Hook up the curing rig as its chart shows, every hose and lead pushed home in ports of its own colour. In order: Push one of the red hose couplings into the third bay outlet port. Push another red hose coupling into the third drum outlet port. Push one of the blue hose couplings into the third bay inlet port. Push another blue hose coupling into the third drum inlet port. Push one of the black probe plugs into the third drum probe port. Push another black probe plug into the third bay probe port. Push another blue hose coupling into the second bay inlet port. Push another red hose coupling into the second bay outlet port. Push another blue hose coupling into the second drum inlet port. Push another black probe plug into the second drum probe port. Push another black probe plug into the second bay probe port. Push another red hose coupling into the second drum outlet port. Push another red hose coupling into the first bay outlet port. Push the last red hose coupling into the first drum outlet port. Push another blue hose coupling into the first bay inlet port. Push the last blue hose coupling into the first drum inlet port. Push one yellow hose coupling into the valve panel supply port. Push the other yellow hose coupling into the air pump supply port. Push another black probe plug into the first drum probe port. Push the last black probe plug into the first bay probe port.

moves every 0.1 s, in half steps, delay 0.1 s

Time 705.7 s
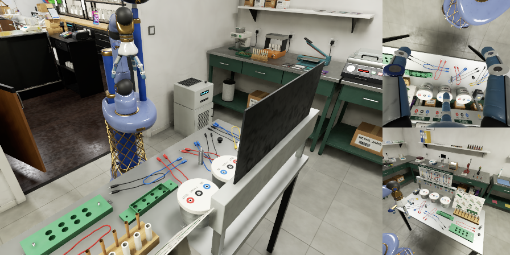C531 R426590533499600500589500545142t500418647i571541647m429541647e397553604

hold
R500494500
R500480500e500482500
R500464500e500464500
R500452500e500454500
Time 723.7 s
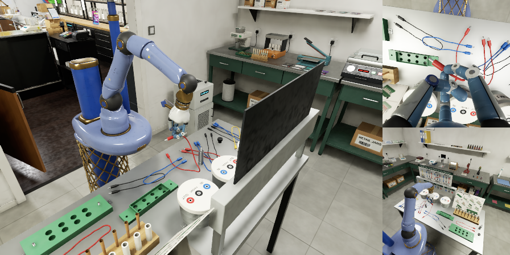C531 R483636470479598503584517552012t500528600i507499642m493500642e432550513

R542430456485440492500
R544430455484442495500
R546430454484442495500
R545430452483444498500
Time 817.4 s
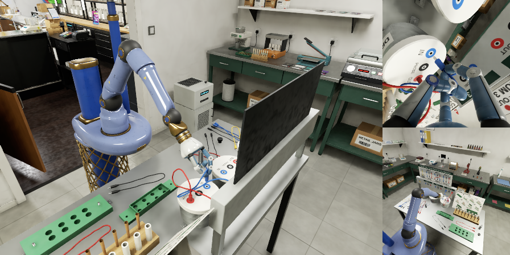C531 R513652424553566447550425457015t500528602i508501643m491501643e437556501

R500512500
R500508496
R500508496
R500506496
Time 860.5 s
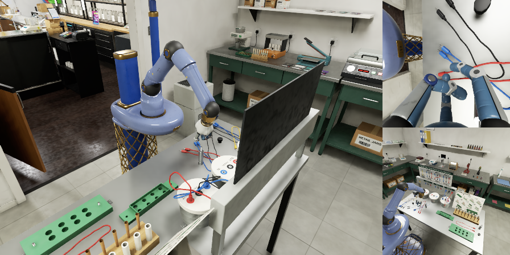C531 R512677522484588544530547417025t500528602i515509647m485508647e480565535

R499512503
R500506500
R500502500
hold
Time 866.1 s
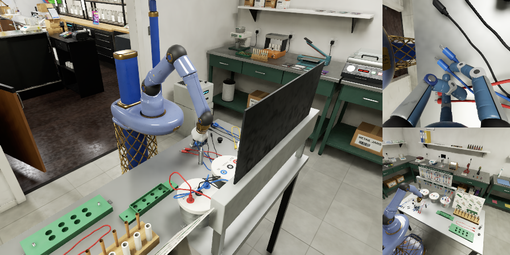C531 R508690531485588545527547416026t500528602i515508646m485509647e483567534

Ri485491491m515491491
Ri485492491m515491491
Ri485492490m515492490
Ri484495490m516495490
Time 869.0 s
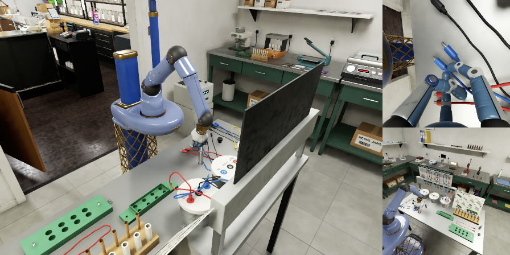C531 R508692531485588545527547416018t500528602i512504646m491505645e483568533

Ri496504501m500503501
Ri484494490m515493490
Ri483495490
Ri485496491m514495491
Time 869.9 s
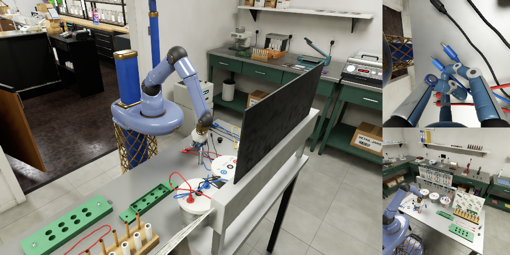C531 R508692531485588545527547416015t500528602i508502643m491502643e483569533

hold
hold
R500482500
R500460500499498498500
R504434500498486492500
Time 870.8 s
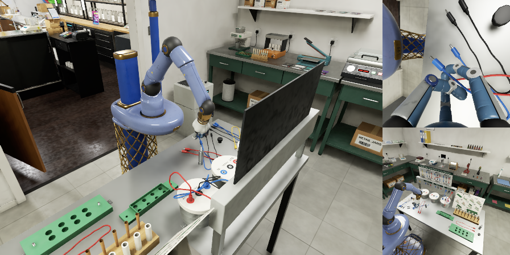C531 R511673529487592538550539423015t500528602i508502643m491502643e475556543

R536428483492436475500
R537436481490434476500
R539442480488432477500
R540446477488430481500
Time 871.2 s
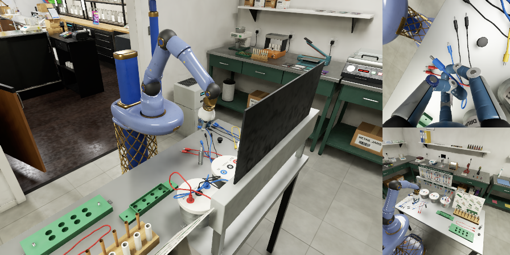C531 R518659525489596526585523453015t500528602i508502643m491502643e470552549

R541450474487428484500
R539454471487426484500
R536456470486426487500
R537458467486426489500
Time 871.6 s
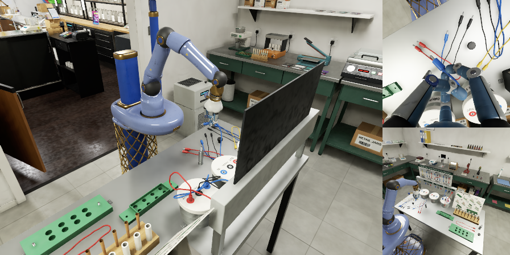C531 R526649519491599512600509501015t500528602i508502643m491502643e470551551

R539462466484424490500
R538466465484424495500
R534468462483424498500
R535472459482426500500
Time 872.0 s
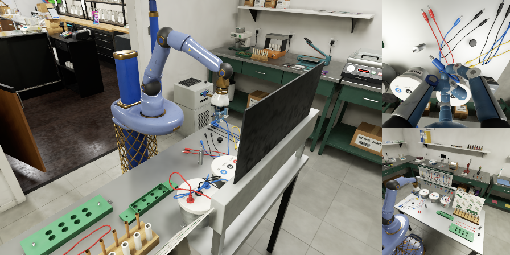C531 R533642512493600499588507547015t500528602i508502643m491502643e470551550

R535474455480424501500
R534478453480424506500
R532482450480426508500
R531488446480428510500
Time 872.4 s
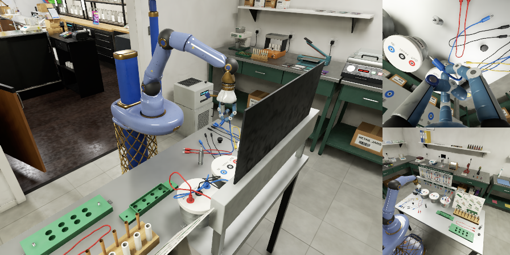C531 R541637503496599484551516584015t500528602i508502643m491502643e472553548

R527490443480428513500
R523498441479428515500
R522504437478430518500
R517512433477432521500
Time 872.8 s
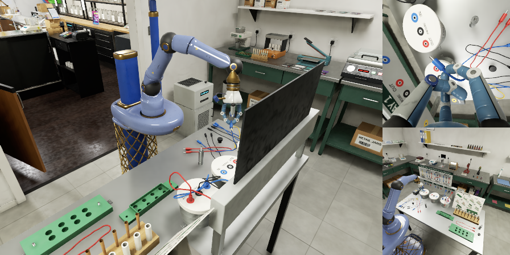C531 R547635489500595468494532595015t500528602i508502643m491502643e476557543

R512520431478434523500
R510526427478438523500e505524466
R509532426479440524500
R514534423479444524500
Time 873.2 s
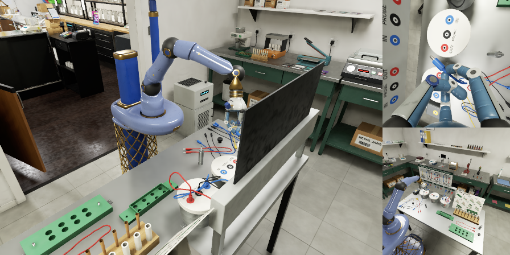C531 R550639474502589455447539575015t500528602i508503643m491502643e478563536

R524532425481452523500
R532524432484464517500
R536516443490476512500
R529508460494488505500
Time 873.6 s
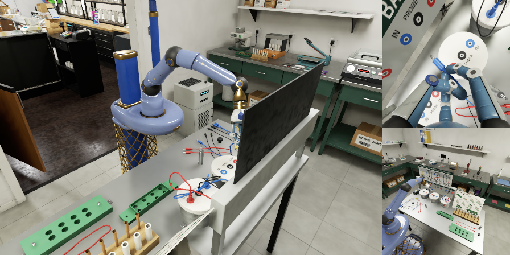C531 R555645459504584447421536550015t500528602i508503643m491502643e484572529

R519504477
R511500490
R504500495
R501500497
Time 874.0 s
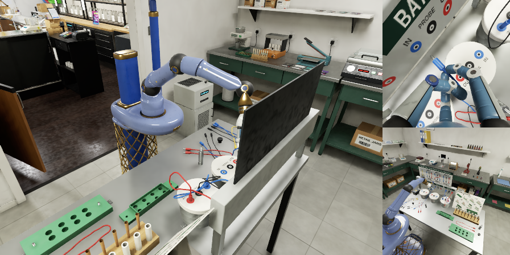C531 R559645455505584445419535547015t500528602i508503643m491502643e486576528

hold
hold
R500500500
hold
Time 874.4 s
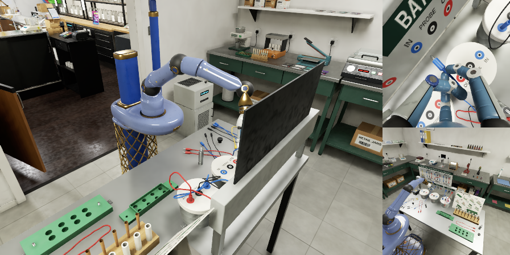C531 R559645454505583445419535547015t500528602i508503643m491502643e486576528

hold
hold
hold
hold
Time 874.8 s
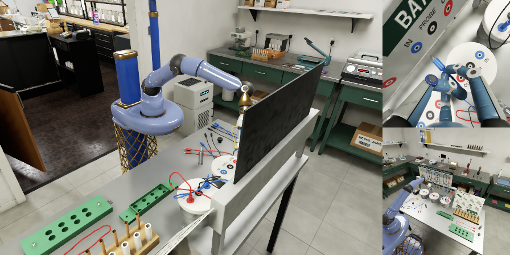C531 R559645454505583445419535547015t500528602i508503643m491502643e487576528

R509498491499494498500
R519496484498490496500
R523494479496486497500
R521496480496486497500
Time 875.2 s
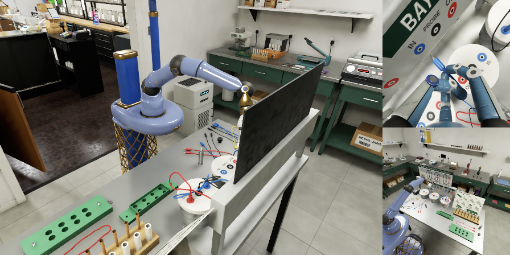C531 R562645452508583445417537543015t500528602i508503643m491502643e487578526

R517498485
R511502490
R508504494
R506504495
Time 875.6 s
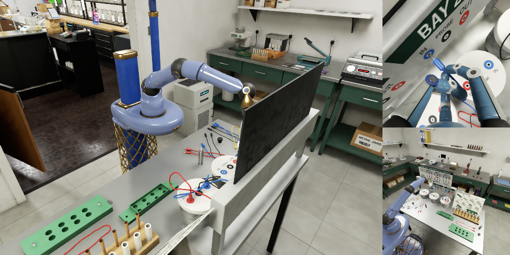C531 R565645449512582444416538538015t500528602i508503643m491502643e489581525

R506502495
R504502495
R504500495
R504498495
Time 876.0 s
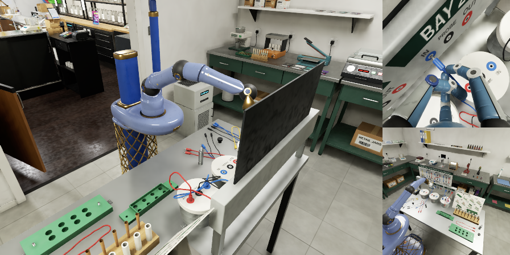C531 R566646448512582444416538538015t500528602i508503643m491502643e490583525

hold
hold
R502500499
hold
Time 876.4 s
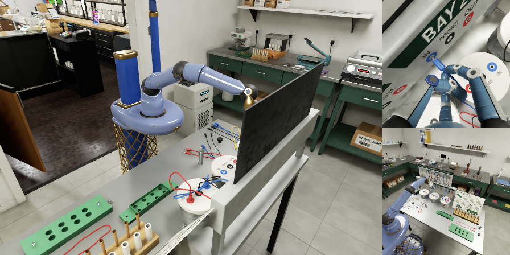C531 R567645448512582444416538538015t500528602i508503643m491503643e490584525

hold
R501498497493498490500
R501498497487496480500
R499498498485494476500
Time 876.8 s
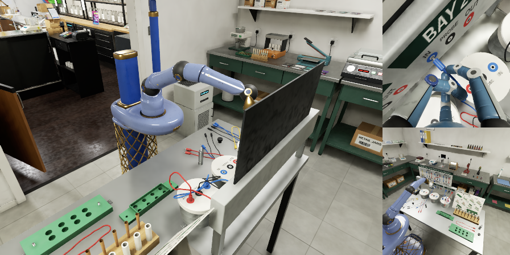C531 R567645447516580442417543536015t500528602i508504643m491503643e487580525

R499500498485494476500
R502502499484494474500
R503500496484496474500
R503500496484496474500
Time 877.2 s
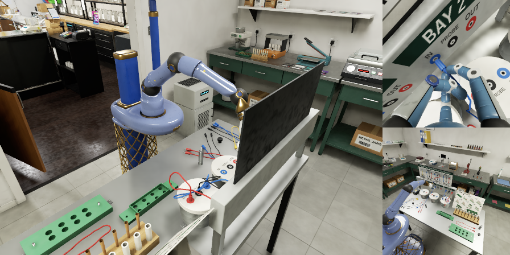C531 R567645447529570435424558528015t500528602i508504643m491504643e483573528

R504500495484494474500e508482528
R506500495484494474500
R508502494486494478500
R513500491490496485500
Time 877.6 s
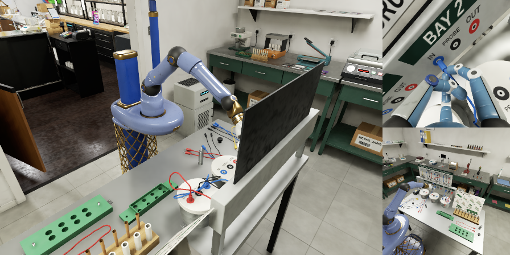C531 R568645447545555429436575518016t500528602i508506643m491505643e484569534

R518498486
R518494486
R517490489
R512490489t500500498i486494492
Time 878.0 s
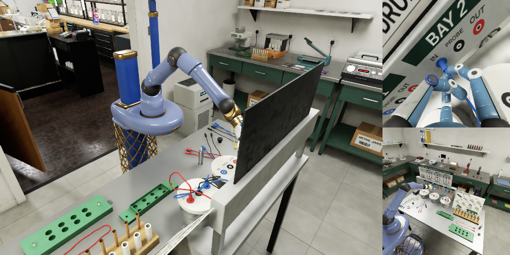C531 R569645446548551429439578515017t500528602i508507643m491506643e484570533

R510492488m513491492
R503498494
R497502499
R493504504
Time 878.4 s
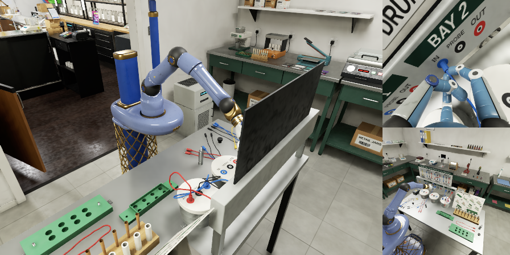C531 R569644446548551429439578515018t500528600i508508643m490507643e484569533

R492502506
R494500505
Rt500500502
hold
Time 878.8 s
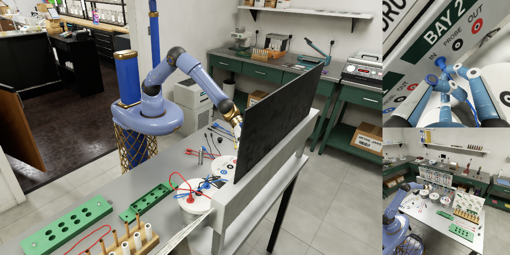C531 R568646446548551428439578515015t500528600i508503643m490502643e483569532

Ri486499492m514498492
Rt500500498i505504500m496503499
Ri507504499m493504499
Ri507504499m493504499
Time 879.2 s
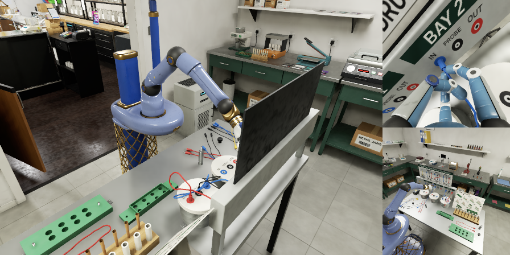C531 R568646447548551428439578515017t500528601i509504643m489503642e483569532

Ri510505502m492505501
Ri504503503m498503503
Rt500500501i500501503m502501503
Rt500500502i498500503
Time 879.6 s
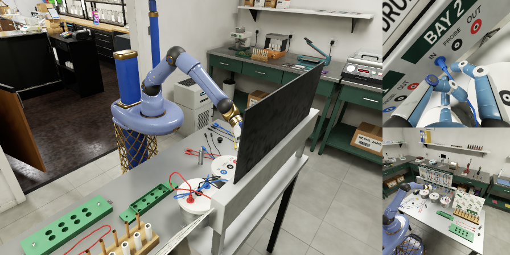C531 R568645447548550428439578514029t500528600i518509644m482508644e482569532

Rt500500502m502500502
Ri498500501
hold
hold
R489492517
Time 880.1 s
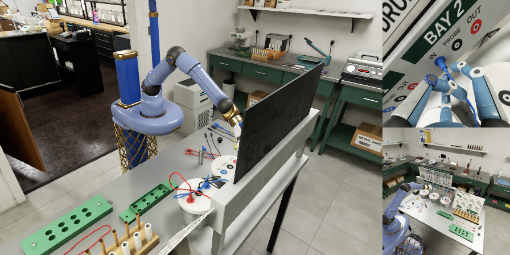C531 R568645447548550428439578514026t500528602i515509647m484508646e483569532

R475486535500504500500
R460488559501518497500
R452498572501534493500
R452510577502548490500
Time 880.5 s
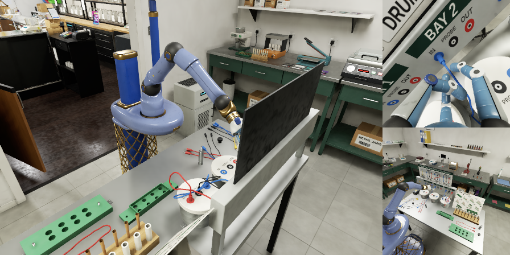C531 R562643455543550425442579519026t500528602i515509647m485508646e480562539

R453516571501558488500
R457522565501564488500
R459524560501566488500
R463524555503566487500
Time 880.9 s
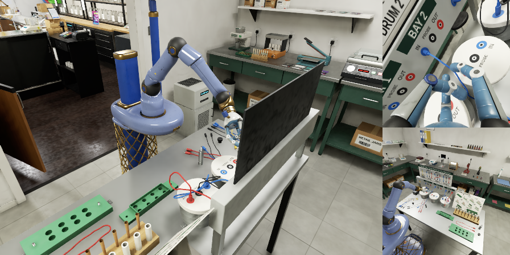C531 R552646469515547413462584539026t500528602i515509647m485508646e487562546

R467524553503568487500
R468526550501568488500
R469526550501568488500
R467526546502568486500
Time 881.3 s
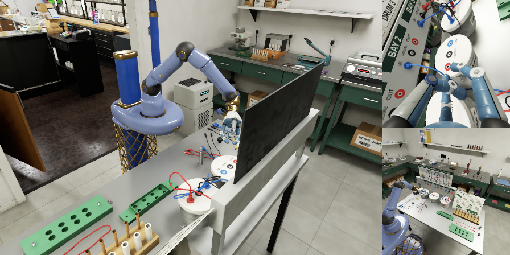C531 R544651479479547415491586550026t500528602i515509647m485508646e497570547

R467526544502570486500
R468526543503568487500
R470528542501568488500
R469528541501568488500e525550478
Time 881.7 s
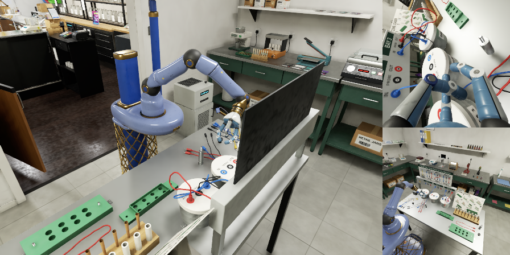C531 R536656489447552433523585547026t500528602i515509647m485508646e504579546

R467530542502568486500
R465532541502568486500
R463532542502568486500
R464536543502566486500
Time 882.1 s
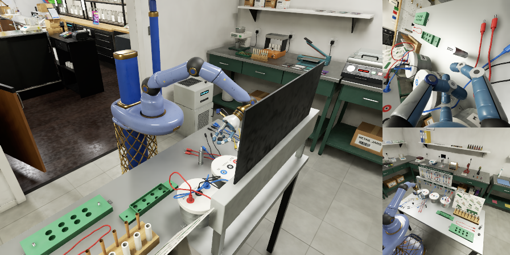C531 R530661497429557458547582532026t500528602i515509647m485508646e506585542

R460538545503564487500
R457544547503562487500
R455550548503560487500
R457554543502548490500
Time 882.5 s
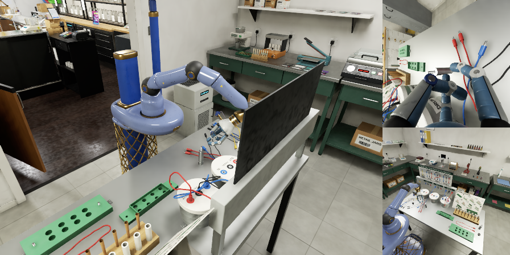C531 R520671509424565495565576503026t500528602i515509647m485508646e503587536

R462552535501534493500
R474542524502518495500
R486528512
R494516505
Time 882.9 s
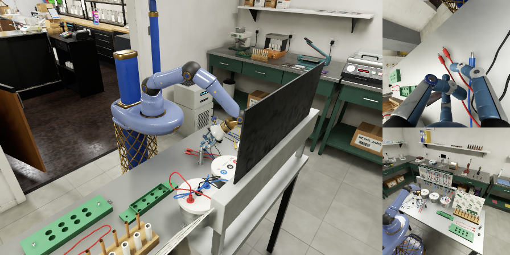C531 R514681516428568511567573490026t500528602i515509647m485508646e500587533

R496508502
hold
hold
R500500500
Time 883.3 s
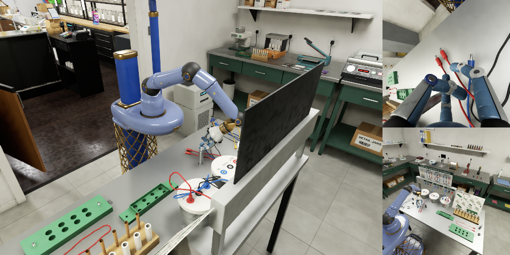C531 R513682516428568511568573490026t500528602i515509647m485508646e500587532

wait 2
R482510505
R463522510
R452526511e483490489
R455526510
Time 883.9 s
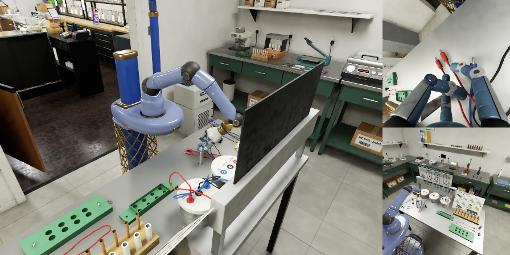C531 R509685517428568511568573490026t500528602i515509647m485508646e499586532

R468526508
R482524505
R492518502
R497512499
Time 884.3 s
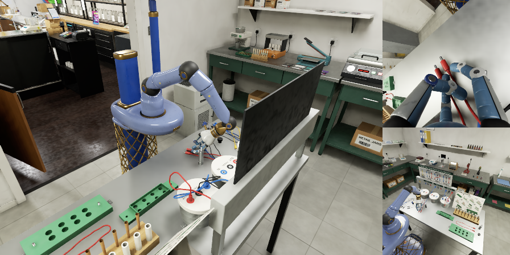C531 R502690519428568511568573490026t500528602i515509647m485508646e497585530

R500508500i501501500
Ri501503501m500503501
Ri502506502m501506502
Ri503509503m501509503
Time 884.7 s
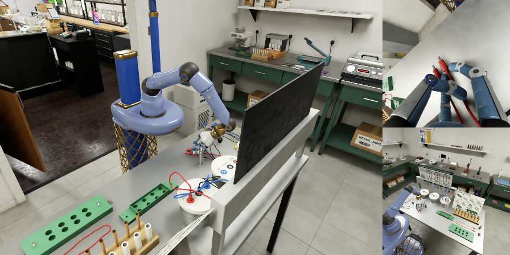C531 R502691519428568511568573490024t500528602i514506645m485506646e498586530

Ri491500500m510501500
Ri484494491m517495491
hold
Ri490498494m510499494
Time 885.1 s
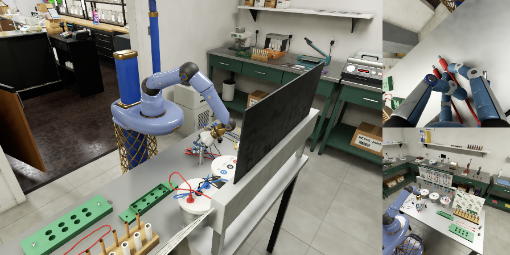C531 R502692519428568511568573490016t500528602i509504644m492504644e498587530

Ri491501496m510502496
hold
Rt500500499i491500496
Ri491499496m509501496
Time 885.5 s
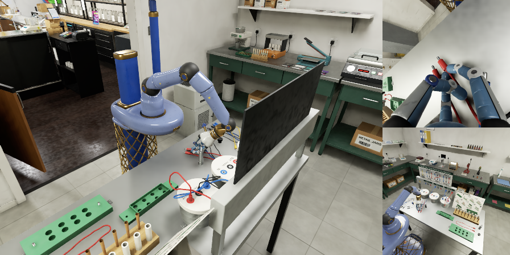C531 R502692519428568511568573490016t500528602i510504644m492504644e498587530

Rt500500501
Rt500500501
hold
hold
